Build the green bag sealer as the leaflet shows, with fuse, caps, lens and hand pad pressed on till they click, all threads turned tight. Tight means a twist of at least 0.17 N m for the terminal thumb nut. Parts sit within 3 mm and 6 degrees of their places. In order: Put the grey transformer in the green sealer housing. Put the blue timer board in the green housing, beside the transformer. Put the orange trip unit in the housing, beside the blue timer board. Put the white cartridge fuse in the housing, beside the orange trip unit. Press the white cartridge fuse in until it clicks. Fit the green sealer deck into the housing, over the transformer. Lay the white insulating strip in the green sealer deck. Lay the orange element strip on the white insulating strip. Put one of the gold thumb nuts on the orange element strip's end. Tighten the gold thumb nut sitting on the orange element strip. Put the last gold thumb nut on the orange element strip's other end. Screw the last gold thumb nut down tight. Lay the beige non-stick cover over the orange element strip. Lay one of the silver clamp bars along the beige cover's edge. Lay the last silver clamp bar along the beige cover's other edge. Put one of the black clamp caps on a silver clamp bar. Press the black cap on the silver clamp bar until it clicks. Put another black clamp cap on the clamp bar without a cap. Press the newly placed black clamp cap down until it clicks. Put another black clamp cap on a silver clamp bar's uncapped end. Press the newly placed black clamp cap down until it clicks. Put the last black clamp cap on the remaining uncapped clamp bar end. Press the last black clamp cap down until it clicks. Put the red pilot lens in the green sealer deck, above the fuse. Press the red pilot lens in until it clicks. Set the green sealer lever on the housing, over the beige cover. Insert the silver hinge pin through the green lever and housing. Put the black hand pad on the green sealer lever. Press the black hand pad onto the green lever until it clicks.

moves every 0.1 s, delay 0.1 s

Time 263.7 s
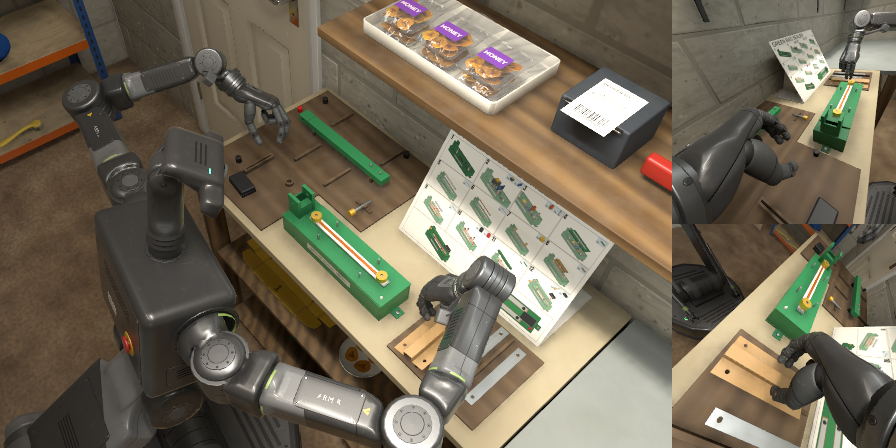C550 R554786418511599488434516574037t515521625i523573625m506573626r490540566l479539560e530742341 L460763530516585450402518499035t515478624i523428625m506428625r490460566l478461559e355745537

hold
L499499499
R500499498 L500499498
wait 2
L500499499
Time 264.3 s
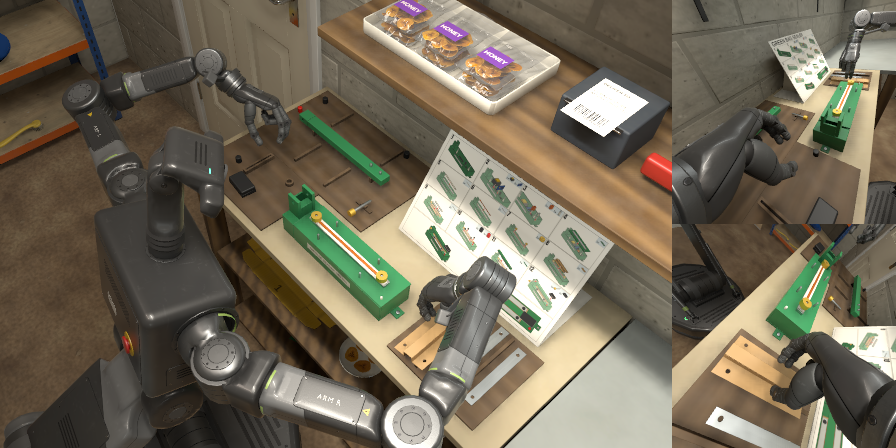C550 R554786417511599488435516574037t515521625i523573625m506573626r490540566l479539560e530742341 L460763530516585450402518499035t515478624i523428625m506428625r490460566l478461559e355745538

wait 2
R499504498500500501500
R498509498501500502500
R498513498
R498513499501500502500
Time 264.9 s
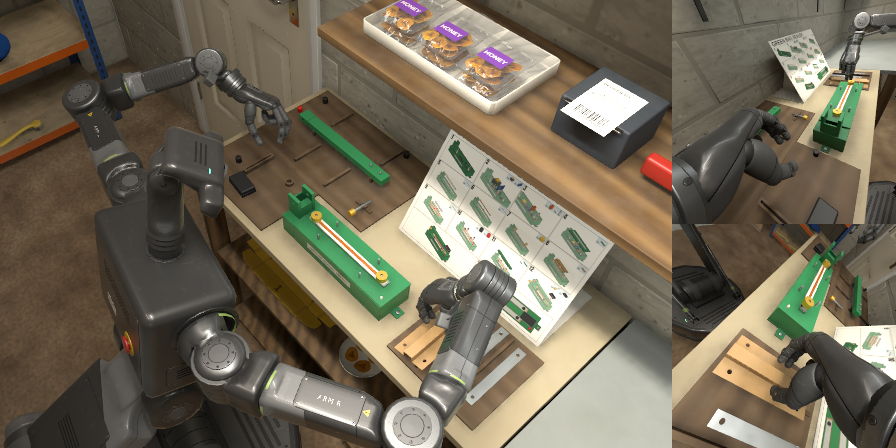C550 R553788417510599489434515574037t515521625i523573625m506573626r490540566l479539560e530743341 L460763530516585450402518499035t515478624i523428625m506428625r490460566l478461559e355745538

R499511499
R499508499
R499504499
R499502499
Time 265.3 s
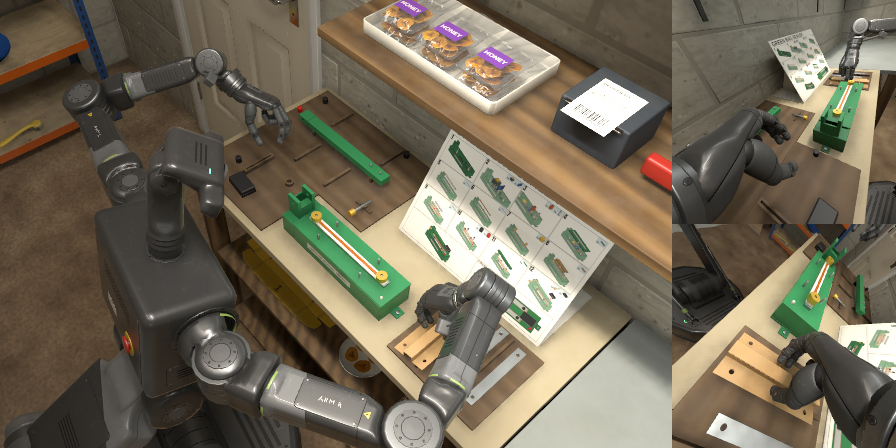C550 R553793417508599489434513574037t515521625i523573625m506573626r490540566l479539560e530745340 L460763530516585450402518499035t515478624i523428625m506428625r490460566l478461559e355745538

hold
Rt500504500i500497500m500497500
Rt500506500i500495500m500494500
Ri500495500
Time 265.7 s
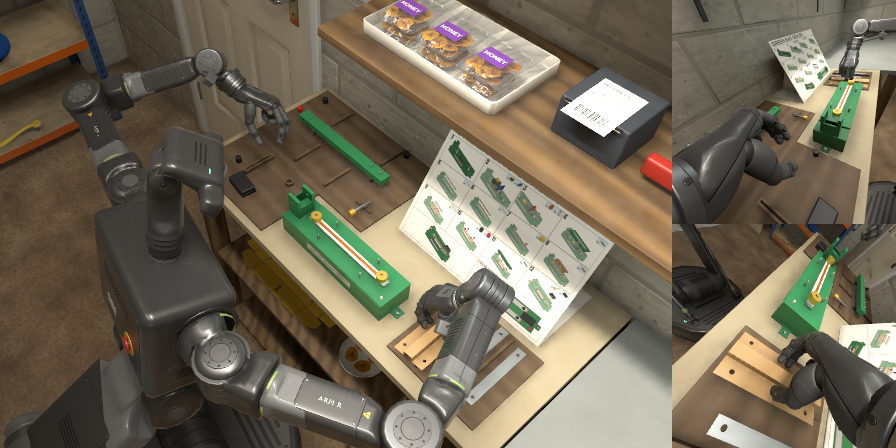C550 R553793417508599489434513574035t515522625i523571625m506572626r490540566l479539560e530745340 L460763530516585450402518499035t515478624i523428625m506428625r490460566l478461559e355745538

Rt500506500i500495500m500494500
Rt500505500i500495500m500494500
Rt500505500i500495500m500494500
Rt500506500i500495500m500497500
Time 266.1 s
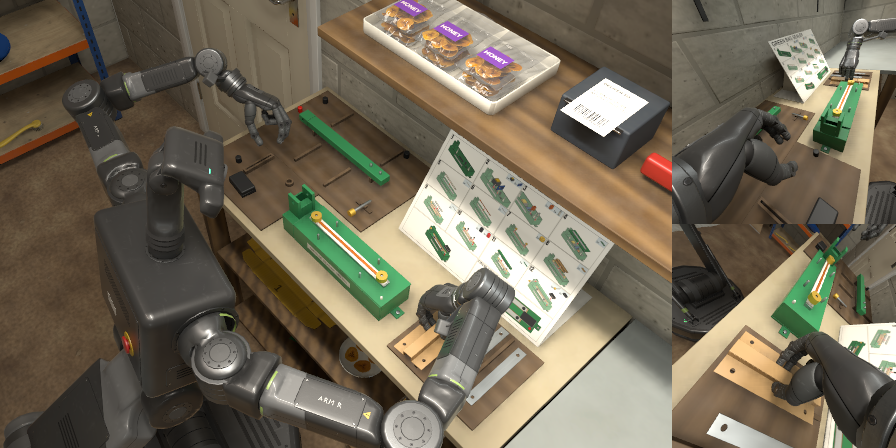C550 R553793417508599489434513574022t515527625i524565626m506564626r490540566l479539560e530745340 L460763530516585450402518499035t515478624i523428625m506428625r490460566l478461559e356745538

Rt500502499i500499500m500498499
Rt501507498i500497499m500496498r500500499l500500499
Rt501511496i499495498m500494497r500500497l500500497
Rt501513496i499494498m500493497
Rt501512497r500500497l501500497
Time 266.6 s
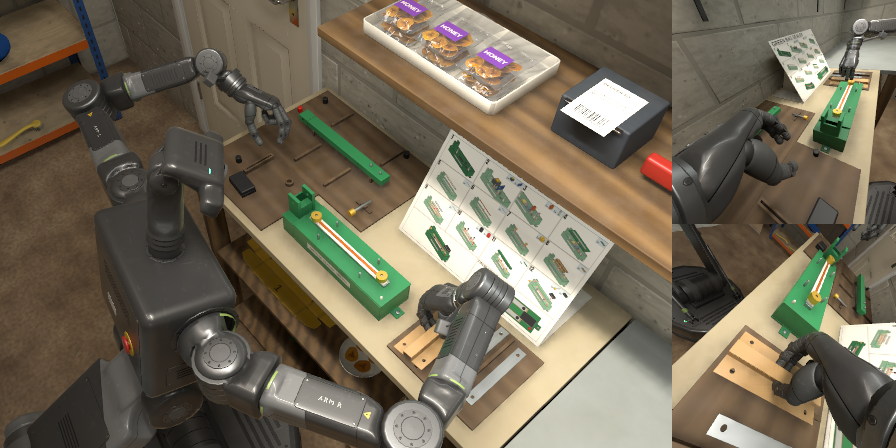C550 R553793417508599489434513574019t515529624i524563625m506563625r490540564l479539558e530745340 L460763530516585450402518499035t515478624i523428625m506428625r490460566l478461559e356745538

Rr500500497l501501497
Rr500500497
R500500499
Rr500500497l500500498
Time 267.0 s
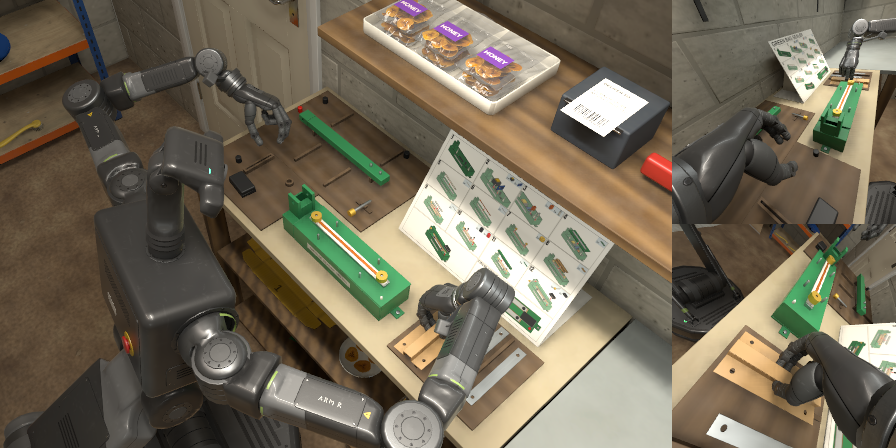C550 R553793417508599489434513574019t515529624i524563625m506563625r490540561l479540555e530745340 L460763530516585450402518499035t515478624i523428625m506428625r490460566l478461559e355745538

R500495499
R500487499
R500481499r499501498l500501498
R499481499
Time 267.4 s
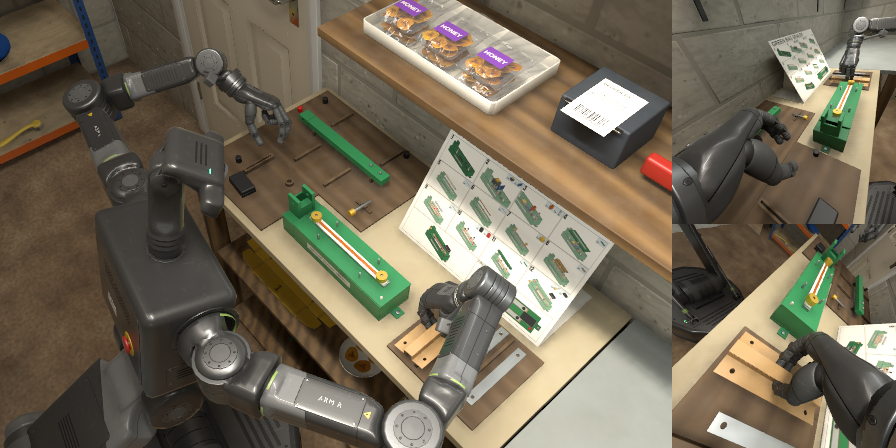C550 R553790417508599489434513574019t515529624i524563625m506563625r491540558l479540553e530745340 L460763530516585450402518499035t515478624i523428625m506428625r490460566l478461559e355745538

R499485500
Rr500501499l500501499
hold
R499499499
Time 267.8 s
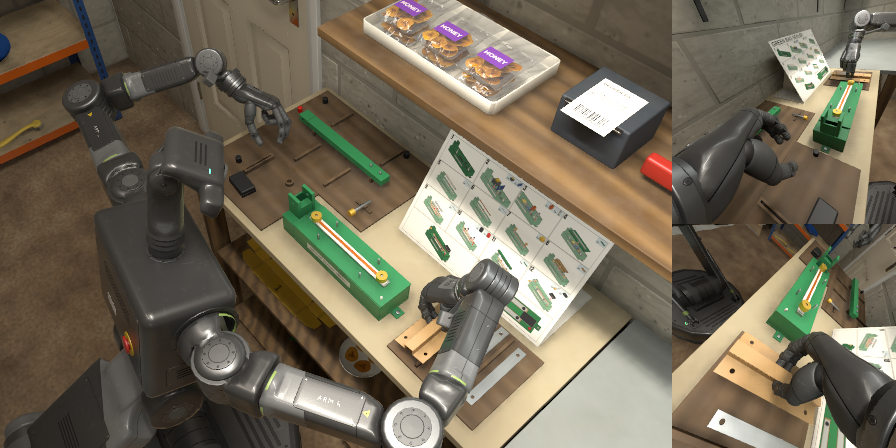C550 R553786417508599489434513574019t515529624i524563625m506563625r490541556l478542551e530743341 L460763530516585450402518499035t515478624i523428625m506428625r490460566l478461559e355745538

Rr500502499
R499498499501501500500
R496494503501505500500
R491489507501510500500e498493496
R484481515502517499500e497489494
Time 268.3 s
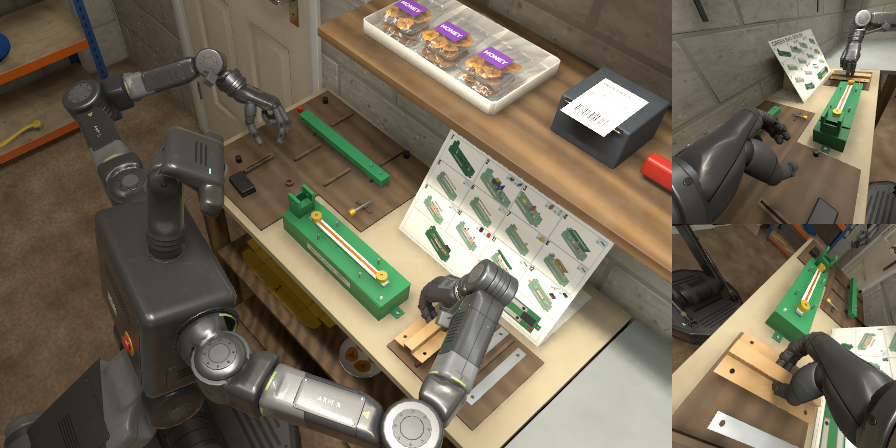C550 R553785417507599490436513576019t515529624i524563625m506563625r490543556l478542551e530743340 L460763530516585450402518499035t515478624i523428625m506428625r490460566l478461559e355745538

R477473521503525499500
R471468527503532499500
R468466530503535500500
R466471533504536500500
